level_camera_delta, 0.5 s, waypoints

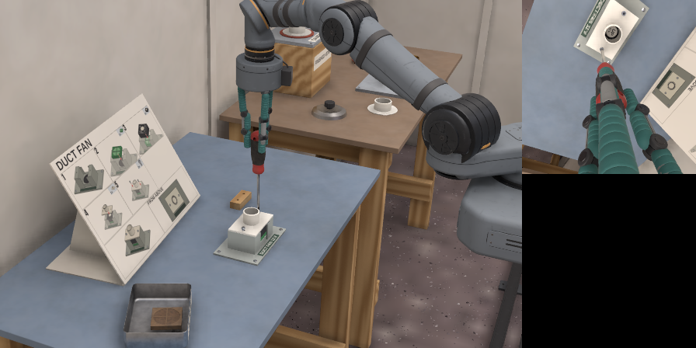R 5 735 1604, 0 100 0, -63 0 -78, 31. Base. Camera 1792, 1 45 89, 100 -2 0

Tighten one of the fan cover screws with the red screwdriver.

R499496496500421500469 B500500500
